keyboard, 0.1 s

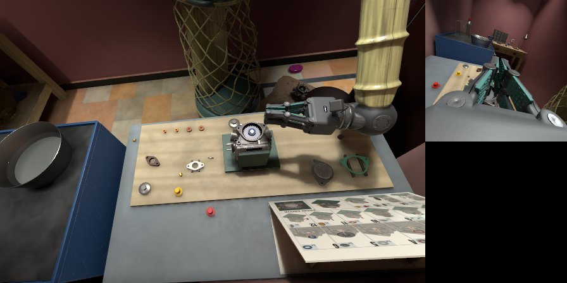R 107 431 304, -99 2 12, 12 -1 99, 4. Camera 670, -9 87 48, 99 10 0

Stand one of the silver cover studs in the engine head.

> d2 f10 w5 x4
